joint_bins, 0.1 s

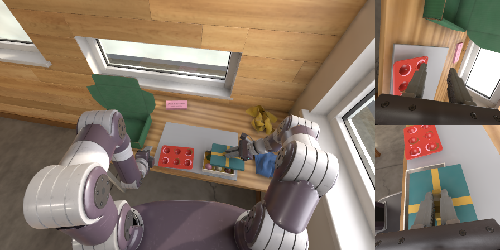R joints 26 51 50 59 -121 -56 -157, 445 -202 93, 12 73 -67, 99 -17 0, 15. L joints 6 11 81 100 -8 -64 -92, 405 196 159, 79 -4 -61, 61 -4 79, 40. Torso joints 778. Base. Camera 17 1 896, 61 2 -80, 3 -100 0

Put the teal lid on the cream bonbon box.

124 122 134 133 135 132 123 33 128 128 128 128 128 128 128 108 128 128 128 128
